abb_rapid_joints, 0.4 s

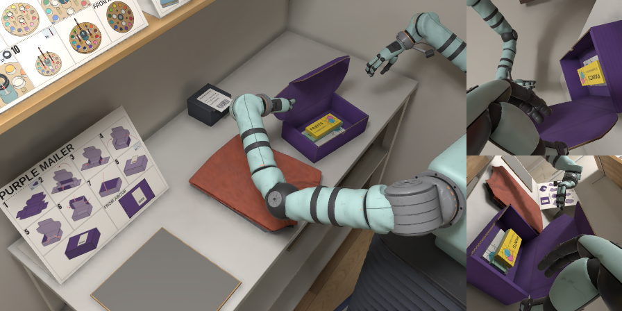R joints 37 57 -6 91 126 -95 -28, 520 -301 195, 21 15 -97, 26 94 20, 39, tips 12 14 104, 18 65 105, 3 65 105. L joints 57 32 -23 70 128 -84 -98, 607 70 202, 59 -57 -57, 64 76 -10, 36, tips 13 -15 105, 18 -63 105, 3 -64 105. Torso joints 267. Base. Camera -156 894 1140, 53 -44 -72, -64 -76 0
T_ROB_R: MoveAbsJ [36.9,56.8,-6.1,90.7,125.8,-95.1,-28.0], vmax, fine, tool0;
T_ROB_R: g_MoveTo 38.8;
T_ROB_R: Set_thumb [12.3,13.6,104.2];
T_ROB_R: Set_index [17.6,64.6,105.0];
T_ROB_R: Set_middle [3.2,65.4,105.1];
T_ROB_L: MoveAbsJ [57.4,32.0,-23.2,70.3,127.7,-84.2,-97.8], vmax, fine, tool0;
T_ROB_L: g_MoveTo 36.2;
T_ROB_L: Set_thumb [12.7,-14.9,104.6];
T_ROB_L: Set_index [17.6,-63.5,105.3];
T_ROB_L: Set_middle [3.1,-64.0,105.1];
Set_torso [267.2];
Set_base [0.0,0.0,0.0];

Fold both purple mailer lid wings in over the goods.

T_ROB_R: MoveAbsJ [41.9,54.8,-8.0,80.5,133.9,-106.8,-44.4], vmax, fine, tool0;
T_ROB_R: g_MoveTo 39.4;
T_ROB_R: Set_thumb [12.4,13.3,104.2];
T_ROB_R: Set_middle [3.2,65.5,105.1];
T_ROB_L: g_MoveTo 36.6;
T_ROB_L: Set_thumb [12.2,-14.6,104.2];
T_ROB_L: Set_index [17.6,-63.7,105.4];
T_ROB_L: Set_middle [3.1,-64.1,105.2];
Set_base [0.1,0.1,0.0];
